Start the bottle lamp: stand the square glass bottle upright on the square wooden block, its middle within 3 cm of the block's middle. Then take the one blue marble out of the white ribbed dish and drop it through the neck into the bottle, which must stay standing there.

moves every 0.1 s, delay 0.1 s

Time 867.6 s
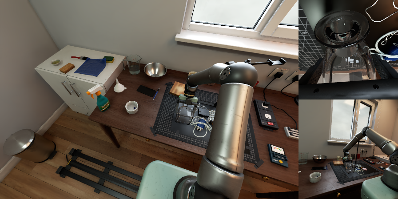C552 R559679357485582444597500475097e572568325

R500492500503500499500
R500484501507500498500
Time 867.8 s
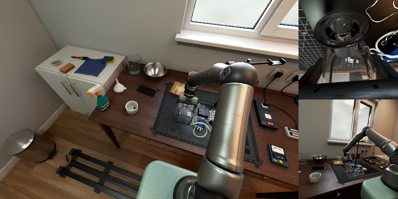C552 R559679357485582445597500475097e572568325

R500474501511500497500
R501467503514501496500
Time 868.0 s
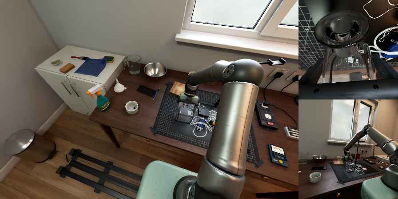C552 R559674357487586451597500475097e571563322

R501469509515503495500
R501477515515504494500
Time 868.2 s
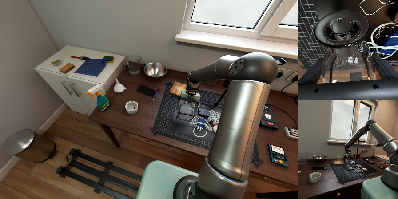C552 R559667359490592462596500474097e569554316

R502488522514506493500
R502494525513508492500
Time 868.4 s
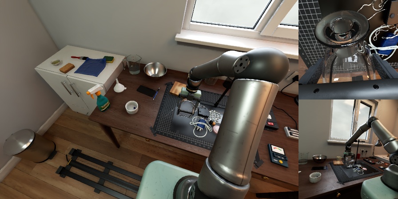C552 R560663362493596473595498470097e567548311

R502497527513509492500
R502497527514509492500
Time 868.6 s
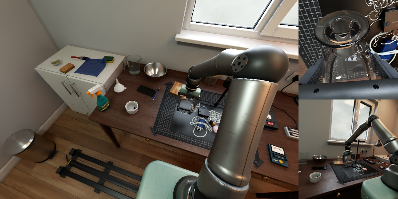C552 R560663368498598483593496463097e564546310

R503497527514509492500
R503496527513509492500
